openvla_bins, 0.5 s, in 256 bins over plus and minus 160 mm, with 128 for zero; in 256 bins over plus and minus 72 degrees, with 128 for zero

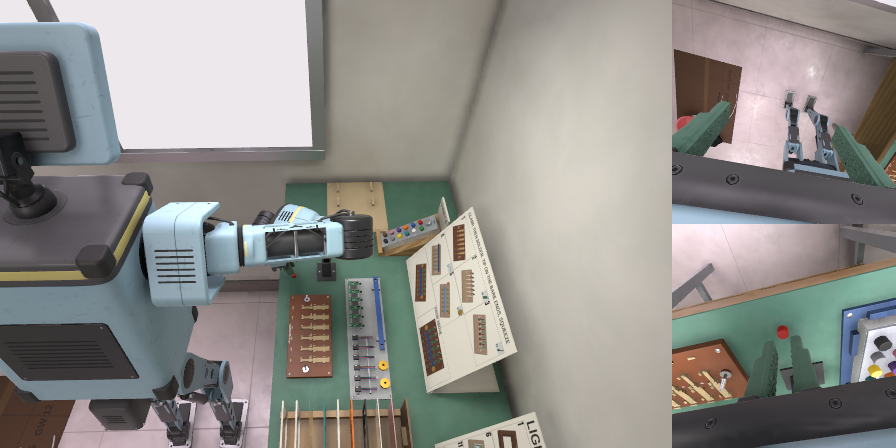R -141 135 1311, 25 61 75, -3 -78 63, 16. L -804 -271 1089, 0 63 77, 100 -2 1, 110. Base. Camera 1146, 0 -64 -77

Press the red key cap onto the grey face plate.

134 143 145 128 128 128 55 128 128 128 128 128 128 255 128 128 128
